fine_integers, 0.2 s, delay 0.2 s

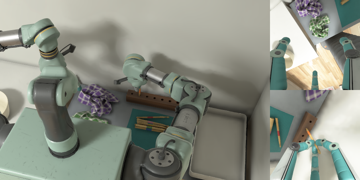R 638 -38 133, 47 0 -88, 88 0 47, 4, tips 0 -10 146, 9 5 146, -9 5 146. L 397 219 317, 0 0 -100, 0 -100 0, 142, tips 0 82 147, 71 -41 147, -71 -41 147. Camera -302 -239 1205, 63 15 -76, 24 -97 0
63755,-3817,13277,19463,19531,4810,442,0,-965,14553,900,495,14614,-933,524,14597,39705,21887,31664,31397,8,-32,14210,0,8201,14657,7110,-4105,14652,-7109,-4105,14653

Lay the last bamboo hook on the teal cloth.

63813,-3874,15637,19457,19524,4813,0,0,-560,14280,100,150,14206,-157,190,14201,39707,21899,31660,31401,15,-34,14210,0,8202,14656,7110,-4105,14652,-7110,-4105,14652
